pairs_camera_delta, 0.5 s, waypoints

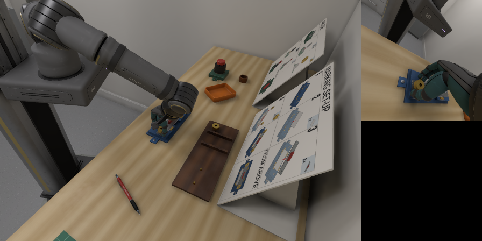R -67 28 718, -3 75 67, -53 -57 62, 33, tips 13 16 104, 18 62 106, 3 62 105. Camera 539, 4 -74 -67

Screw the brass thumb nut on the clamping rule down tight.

position x=+3 y=+0 z=+0 rotation rx=+1.9 ry=-34.3 rz=-29.7 grip=-14 thumb thumb_x=+0 thumb_y=+3 thumb_z=+0 index index_x=+0 index_y=-11 index_z=+0 middle middle_x=+0 middle_y=-10 middle_z=+0
